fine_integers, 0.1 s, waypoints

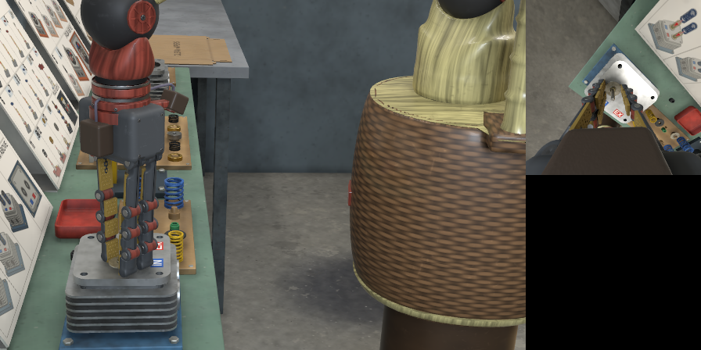R 468 515 106, 0 0 -100, 85 -53 0, 31. Camera 225 1397 534, 9 -94 -34, -99 -11 5
46768,51465,10574,-27508,-15157,-20,3125

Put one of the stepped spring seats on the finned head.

46751,51445,10577,-27551,-15185,-87,4340
